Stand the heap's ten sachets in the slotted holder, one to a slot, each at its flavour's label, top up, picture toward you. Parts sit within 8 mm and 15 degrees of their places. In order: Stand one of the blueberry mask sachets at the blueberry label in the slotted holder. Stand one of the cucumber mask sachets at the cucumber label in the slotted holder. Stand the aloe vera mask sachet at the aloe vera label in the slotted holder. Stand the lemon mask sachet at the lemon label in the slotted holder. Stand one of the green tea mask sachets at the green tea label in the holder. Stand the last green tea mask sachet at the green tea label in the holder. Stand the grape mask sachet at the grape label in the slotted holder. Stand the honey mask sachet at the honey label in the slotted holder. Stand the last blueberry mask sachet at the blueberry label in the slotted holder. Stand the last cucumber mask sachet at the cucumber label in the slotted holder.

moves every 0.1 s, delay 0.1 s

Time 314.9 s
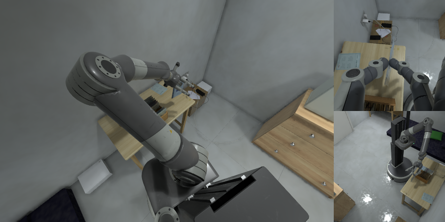C555 R516653420543571556575507434000t500487677i530616664m500509680r470619662e452557300 E472555

R481493499504501495500
R491497500502500497500
hold
hold
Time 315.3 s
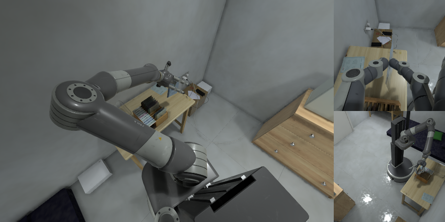C555 R510650420548565559575505434000t500487677i530616664m500509680r470619662e445564295 E472555

R500501500
hold
hold
R500501500
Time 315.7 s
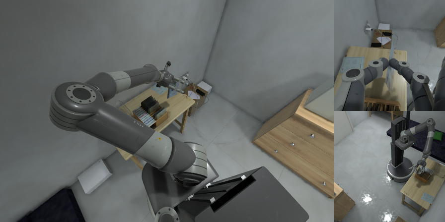C555 R510650420548565559575505434000t500487677i530616664m500509680r470619662e444564295 E472555

Re501499501
hold
hold
hold
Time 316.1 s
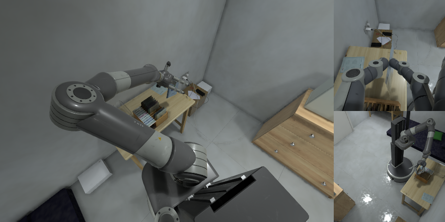C555 R510651420548565559575505434000t500487677i530616664m500509680r470619662e445564295 E472555

hold
hold
hold
hold
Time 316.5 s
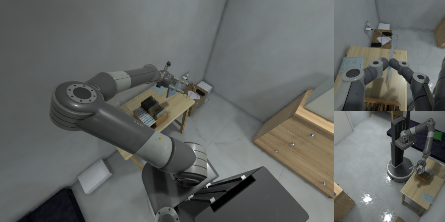C555 R510650420548565559575505434000t500487677i530616664m500509680r470619662e445564295 E472555

hold
hold
hold
hold
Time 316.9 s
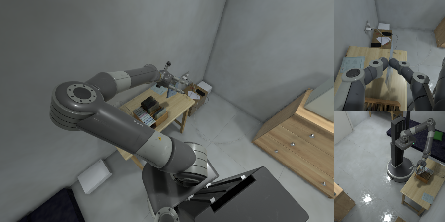C555 R510650420548565559575505434000t500487677i530616664m500509680r470619662e445564295 E472555

hold
hold
R499500499
R496500496
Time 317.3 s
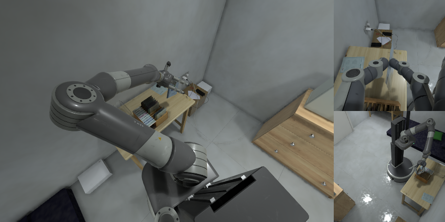C555 R510650420548565559575505434000t500487677i530616664m500509680r470619662e444564295 E472555

R492499492500499500500
R487499487
R483500484500499500500
R478499481500498500500
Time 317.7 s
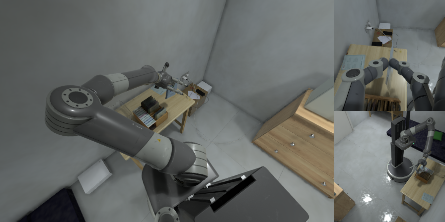C555 R505650415547565559575505434000t500487677i530616664m500509680r470619662e442565288 E472555

R475499477e494504468
R473499474500499500500e493507464
R471499474500499499500e493509463
R471500475500499499500e494511464
